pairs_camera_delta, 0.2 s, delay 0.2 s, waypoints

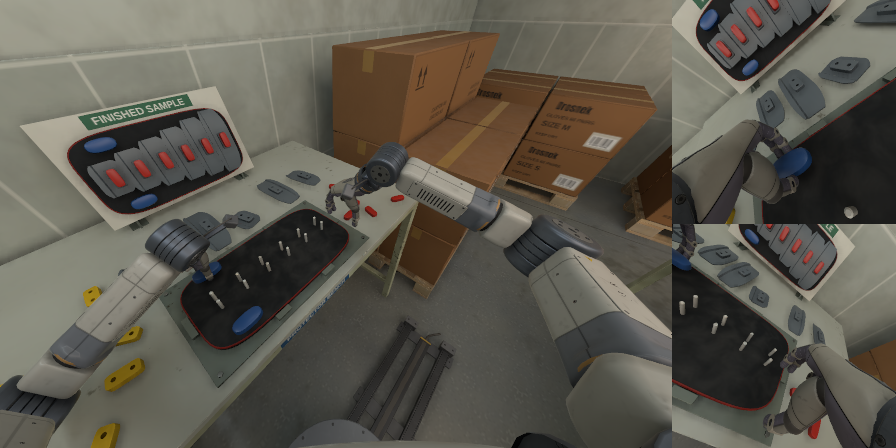R 20 -25 645, 0 72 69, -73 -48 49, 72, tips 15 3 124, 24 90 125, 6 90 125, -10 40 66, -21 39 60. L -343 122 584, 0 72 69, 76 45 -47, 31, tips 15 -23 124, 24 -69 125, 7 -70 125, -10 -43 56, -22 -42 51. Base. Head -4 44. Camera 539, 0 -72 -69

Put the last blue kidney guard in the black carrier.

R: position x=+1 y=-1 z=-1 rotation rx=+0.4 ry=-0.1 rz=+0.2 grip=+1 thumb thumb_x=+0 thumb_y=-1 thumb_z=+0 index index_x=-1 index_y=+1 index_z=+0 middle middle_x=+0 middle_y=+0 middle_z=+0 ring ring_x=+0 ring_y=+0 ring_z=+0 little little_x=+0 little_y=+0 little_z=+0 | L: position x=-2 y=+3 z=+3 rotation rx=+0.0 ry=-1.6 rz=-1.6 grip=-14 thumb thumb_x=+1 thumb_y=-10 thumb_z=-2 index index_x=-1 index_y=+5 index_z=-1 middle middle_x=+0 middle_y=+4 middle_z=-1 ring ring_x=+0 ring_y=+0 ring_z=+0 little little_x=+1 little_y=+0 little_z=+0 | base forward=+0 left=+0 turn_left=+0.0 | head pan=+0.1 tilt=+0.0
